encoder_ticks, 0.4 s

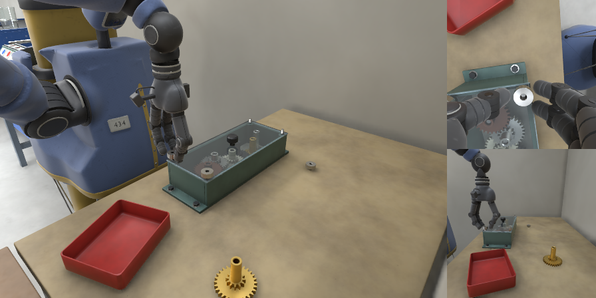R joints 146 34 -108 133 -69 43 22, 481 -101 927, 0 0 -100, -98 21 0, 29, tips 0 -27 177, 15 25 178, -15 25 179. Torso joints 354. Base. Camera 1000 -501 1283, -58 65 -48, 74 67 0
3705,2436,822,3566,1267,2535,2300,29,0,-27,177,15,25,178,-15,25,179,354,0,0,2048

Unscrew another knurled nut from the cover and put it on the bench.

3696,2440,833,3568,1255,2536,2816,29,0,-26,176,15,24,178,-15,25,179,354,0,0,2048
